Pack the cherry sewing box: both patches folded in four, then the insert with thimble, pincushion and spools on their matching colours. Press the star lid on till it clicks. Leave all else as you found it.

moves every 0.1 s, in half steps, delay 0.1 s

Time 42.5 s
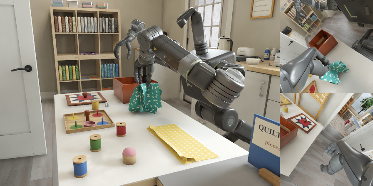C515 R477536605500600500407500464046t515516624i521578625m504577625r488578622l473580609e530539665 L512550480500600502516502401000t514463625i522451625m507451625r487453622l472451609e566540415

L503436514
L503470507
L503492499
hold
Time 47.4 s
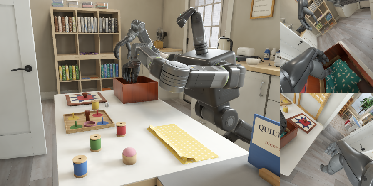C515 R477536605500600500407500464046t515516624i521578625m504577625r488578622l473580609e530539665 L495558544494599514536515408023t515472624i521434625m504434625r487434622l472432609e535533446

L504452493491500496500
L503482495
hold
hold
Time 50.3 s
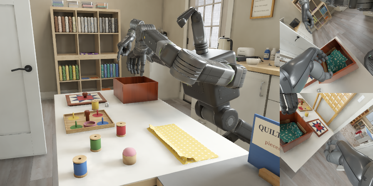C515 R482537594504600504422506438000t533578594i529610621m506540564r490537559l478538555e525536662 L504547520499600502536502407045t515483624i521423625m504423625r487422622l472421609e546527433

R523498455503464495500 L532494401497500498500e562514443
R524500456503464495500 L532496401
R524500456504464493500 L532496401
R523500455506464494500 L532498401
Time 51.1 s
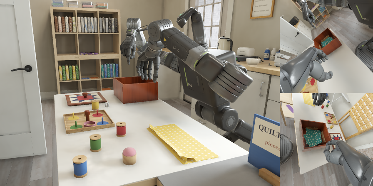C515 R491538576507599515465516408000t533578594i529610621m506540564r490537559l478538555e513529653 L517546479500600500536500407045t515483624i521423625m504423625r487422622l472420609e574536412

R524500456504464493500 L531498403
R523500455504464493500 L531500403
R522500457503464495500 L531498403
R523502458503464495500e469484456 L531496403
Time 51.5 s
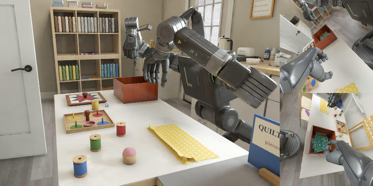C515 R496538567507598520492521403000t533578594i529610621m506540564r490537559l478538555e506526645 L524546458500600500536500407045t515483624i521423625m504423625r487422622l472420609e588539407

R523502458504464493500e471482454 L532496406e548500493
R524500456504464493500 L530498405
R524500456503464495500 L531496403
R523508458505464496500 L533500404
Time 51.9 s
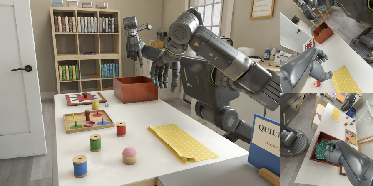C515 R501539556504597526522524406000t533578594i529610621m506540564r490537559l478538555e498522632 L531546434500600500536500407045t515483624i521423625m504423625r487422622l472420609e600540405

R522514460505466496500 L530496405
R515528474503476495500 L530496405
R508540488 L527498412
R503530499498496499500 L518498447
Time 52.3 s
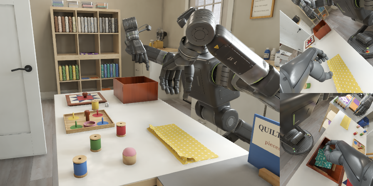C515 R505542549501596529541526413000t533578594i529610621m506540564r490537559l478538555e493523625 L536546416500600500536500407045t515483624i521423625m504423625r487422622l472420609e603540405

L508496484
hold
hold
hold
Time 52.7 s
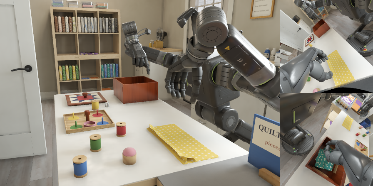C515 R505546549501596529543525413000t533578594i529610621m506540564r490537559l478538555e493525625 L539545409500600500536500407045t515483624i521423625m504423625r487422622l472420609e603540405

hold
hold
R499500504 L498496506
R498500506
hold
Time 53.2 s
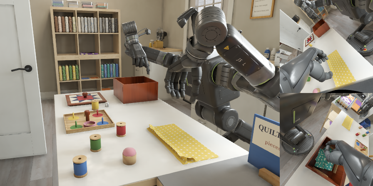C515 R505546549501596529543525413000t533578594i529610621m506540564r490537559l478538555e493525625 L539545409500600500536500407045t515483624i521423625m504423625r487422622l472420609e603540405

R501498503
hold
R502500501
R501522503
R499546504e502516511
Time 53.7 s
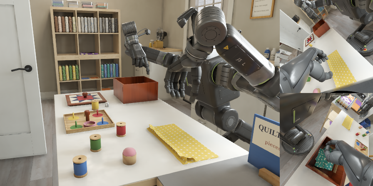C515 R504547549501596529543525413000t533578594i529610621m506540564r490537559l478538555e493525625 L539545409500600500536500407045t515483624i521423625m504423625r487422622l472420609e603540405

R499560504502502501500
R501562503
R501562503 L501498503
R499560504
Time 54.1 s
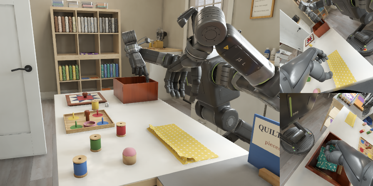C515 R504560549501595530542527413000t533578594i529610621m506540564r490537559l478538555e493530628 L539545409500600500536500407045t515483624i521423625m504423625r487422622l472420609e603540405

R499554504
R501546503
R502536504
R501526503
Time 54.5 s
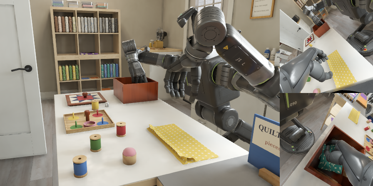C515 R504571550501595530542526413000t533578594i529610621m506540564r490537559l478538555e493536630 L538545409500600500536500407045t515483624i521423625m504423625r487422622l472420609e603540405

R501514503
hold
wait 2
R502500501
hold
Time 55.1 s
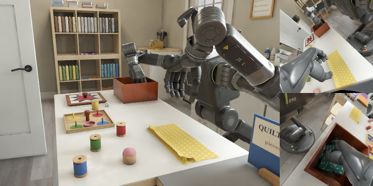C515 R504574550501596530542526413000t533578594i529610621m506540564r490537559l478538555e493537631 L538545409500600500536500407045t515483624i521423625m504423625r487422622l472420609e603540405

R502502504
R502502504
R501502503
R501502503
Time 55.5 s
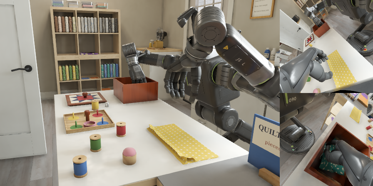C515 R504575550501596530542526413000t533578594i529610621m506540564r490537559l478538555e494538631 L538545409500600500536500407045t515483624i521423625m504423625r487422622l472420609e603540405

hold
R502502501
R501502496
R499502490
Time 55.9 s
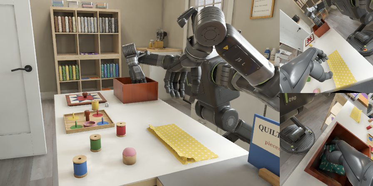C515 R504575550501596530542526413000t533578594i529610621m506540564r490537559l478538555e494538631 L538545409500600500536500407045t515483624i521423625m504423625r487422622l472420609e603540405

R499500487
R500502486
R500502486
R499502487
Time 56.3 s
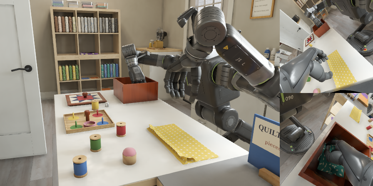C515 R504576547501596529542526413000t533578594i529609621m506540564r490537559l478538555e492538628 L538545409500600500536500407045t515483624i521423625m504423625r487422622l472420609e603540405

R499504487
R499504487
R501502491i498502500
hold
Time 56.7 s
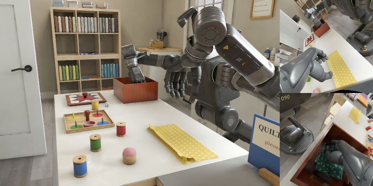C515 R503576544502596529542526413000t533578594i530608621m506540564r490537559l478538555e491538625 L539545409500600500536500407045t515483624i521423625m504423625r487422622l472420609e603540405

hold
Ri498502500
hold
R501496503500500500500
R501488503502500501500i498502499
R502470504503500502500i499501499
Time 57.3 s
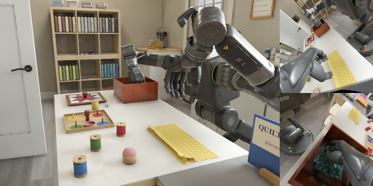C515 R503575543502596529542525413000t533578594i528611622m506540564r490537559l478538555e490538625 L538546409500600500536500407045t515483624i521423625m504423625r487422622l472420609e603540405

R504442505i501499500
R506422506
R506414509
R506412509e503456488
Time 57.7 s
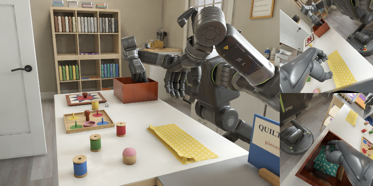C515 R504563544501595530542527413000t533578594i528610621m506540564r490537559l478538555e490534623 L539545409500600500536500407045t515483624i521423625m504423625r487422622l472420609e603540405

R506412509e504454486
R506426506e503462488
R504458505
hold
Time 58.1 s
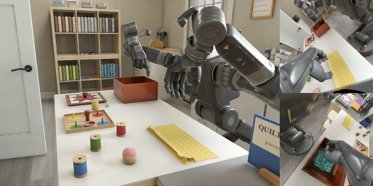C515 R505546545501595530542527413000t533578594i529610621m506540564r490537559l478538555e491524621 L539546409500600500536500407045t515483624i521423625m504423625r487422622l472420609e603540405

hold
R501500503
hold
hold
R483484532 L499510504
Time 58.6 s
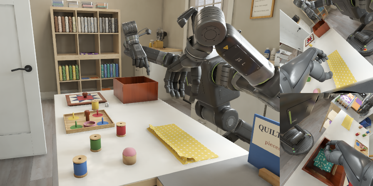C515 R505546545501595530542527413000t533578594i529610621m506540564r490537559l478538555e491524621 L538545409500600500536500407045t515483624i521423625m504423625r487422622l472420609e603540405

R466472562499502502500 L497524505
R461468577498512503500 L497530508
R463474574497524505500 L497528508
R469480564497532505500 L496530507
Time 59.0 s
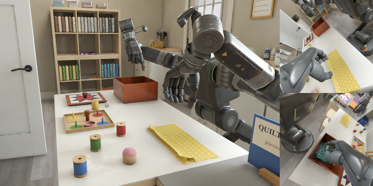C515 R497541559502596528534526410000t533578595i529610621m506540564r490537559l478538555e496526632 L538551410500600500536499407045t515483624i521423625m504423625r487422622l472420609e605542405

R476486554496536507500e535502555 L496530507
R482492545496536507500 L496530507
R484492542496538507500 L497530505
R484494538494538506500 L497530505
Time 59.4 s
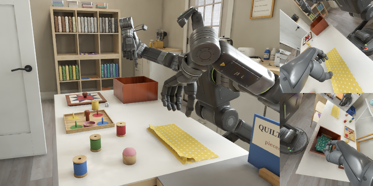C515 R493539567504597525511524404000t533578594i529610621m506540564r490537559l478538555e502527640 L537557411500600500536500407045t515483624i521423625m504423625r487422622l472420609e607543405

R484494538494538506500 L497530505
R486494539496536507500 L497530505
R486494539496536507500 L497530505
R485494540496536507500 L499530504
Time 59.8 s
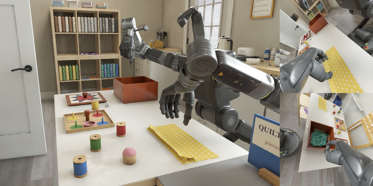C515 R490538575506598519483520403000t533578594i529610621m506540564r490537559l478538555e508529649 L535564412500600500536500407045t515483624i521423625m504423625r487422622l472420609e609545405

R485494540496536507500 L499530504
R486494539496538507500 L501528503
R486494539494538506500 L499528502
R486494539494536506500 L502530501
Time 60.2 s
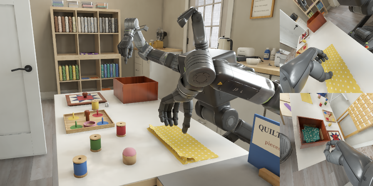C515 R486537584507599513454514413000t533578594i529610621m506540564r490537559l478538555e516532656 L535572412500600500536500407045t515483624i521423625m504423625r487422622l472420609e611547405

R486496539496536507500 L502528501
R487494537496536507500 L502524501
R486494539496536507500 L502520501
R486494539496538507500 L502516501
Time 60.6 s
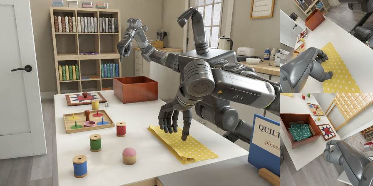C515 R483537591505600508434509425000t533578594i529610621m506540564r490537559l478538555e521534660 L535577412500600500536500407045t515483624i521423625m504423625r487422622l472420609e612548405

R486496539496538507500 L502510501
R487494537496536507500 L502506501
R486494539496536507500 L502504501
R486494539496538507500 L502506501
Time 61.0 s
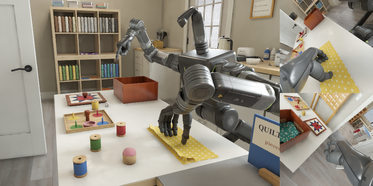C515 R479536598502600503416504446000t533578594i529610621m506540564r490537559l478538555e526537663 L535580412500600500536500407045t515483624i521423625m504423625r487422622l472420609e613548406

R487496534496534507500 L502506501
R493496522498522503500
L501506498500500500500
hold
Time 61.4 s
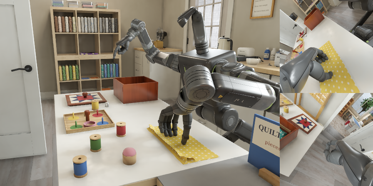C515 R477535604500600500407500464000t533578594i529610621m506540564r490537559l478538555e529538665 L535580413500600500536500407045t515484624i521423625m504423625r487422622l472420609e613548406

R501498498 Lm500500501
Li500499500
Lt500501501
Lm500499501
hold
R502498497
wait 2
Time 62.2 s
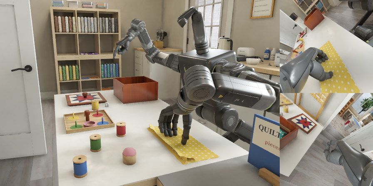C515 R477536604500600500407500464000t533578594i529610621m506540564r490537559l478538555e528538664 L535580412500600500536500407046t515483625i521423625m504423625r487422622l472420609e613548406

hold
Lt500495500i500504500m500505500r500505500l500505500
hold
Lt500494500i500505500m500505500r500505500l500505500
R501498498 Li500505500m500505500r500506500l500505500
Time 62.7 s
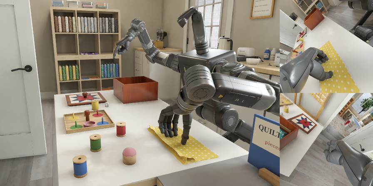C515 R477536604500600500407500464000t533578594i529610621m506540564r490537559l478538555e528538664 L535580412500600500536500407041t515482625i521426625m504427625r487427622l472425609e613548406

Lt500494499m500505500r500506500l500505500
Lt500494499i500505500m500505500r500506500l500505500
Lt500494500i500504500m500505500r500506500l500505500
Li500504500m500505500r500506500l500505500
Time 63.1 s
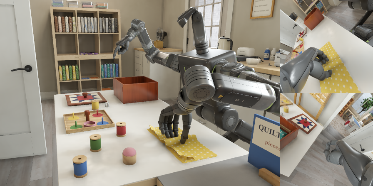C515 R477536604500600500407500464000t533578594i529610621m506540564r490537559l478538555e528538664 L535580412500600500536500407029t515477624i521432625m504433625r487435622l472432609e613548406

Lt500495500i500504500m500505500r500506500l500505500
Lt500494500i500504500m500505500r500506500l501505500
Lt500493500i500504500m500505500r500506500l501505500
Lt500493500i500505500m500505500r500506500l500505500
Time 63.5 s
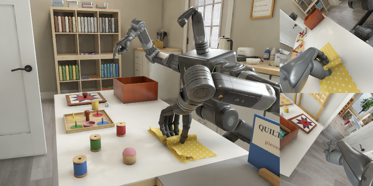C515 R477536604500600500407500464000t533578594i529610621m506540564r490537559l478538555e528538664 L535580412500600499536500407020t515473625i521437625m504440625r487443622l473438609e613548406

Lt500493499i500505500m500505500r500506500l500505500
Lt500492499i500505500m500505500r500506500l500505500
Lt501493499i500505500m500505500r500506499l500505500
Lt501494500i500505500m500505500r500505499l500505500
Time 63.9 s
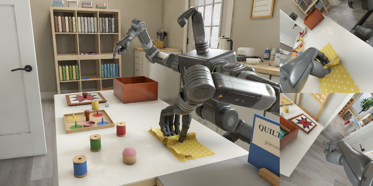C515 R477536604500600500407500464000t533578594i529610621m506540564r490537559l478538555e528538664 L535580412500600500536500407009t514467624i521442625m504445625r487449622l472444609e613548406

Lt500494500i500505500m500505500l500505500
Lt500494500i500506500m500505500l500505500
Lt500494499i500506499m500505499
Li500503499m500502499
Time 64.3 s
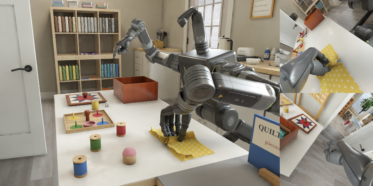C515 R477536604500600500407500464000t533578594i529610621m506540564r490537559l478538555e528538664 L535580412499600500536500407002t514465626i521447626m504450626r487453621l472451609e613548406

Lt502479493i499510496m500506497
Lt504466485i498517492m501509495
Lt506457477i498523489m501512493
Li497522489
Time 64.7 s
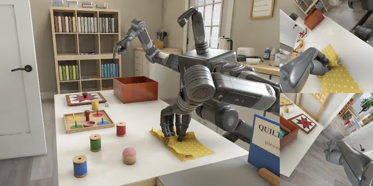C515 R477536604500600500407500464000t533578594i529610621m506540564r490537559l478538555e528538664 L535580412499600500536500407000t515462625i523449625m504450626r487453621l472451609e613548406

Lt505460478i496520490
hold
L503496499
L503478499
